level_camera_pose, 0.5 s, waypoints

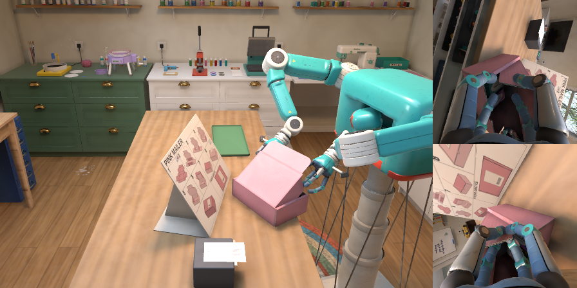R 173 675 1214, -66 59 -47, 75 54 -37, 0, tips 0 -7 122, 10 0 121, 0 6 123, -7 0 122. L 315 660 1053, -71 57 -40, 1 -57 -82, 40, tips 0 27 123, 27 0 123, 0 -27 123, -26 0 123. Base. Camera 773, 0 43 90, 100 -1 0
R543669553434559453575554463000t500500500i500500500m500500500r500500500 L579665513429557460501443418040t500500500i500500500m500500500r500500500 B500500500

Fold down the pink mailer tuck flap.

R543669553434559454575555462000t498530471i467500470m497460447r538500458 L586660507429566476477447418041t500501500r499500500
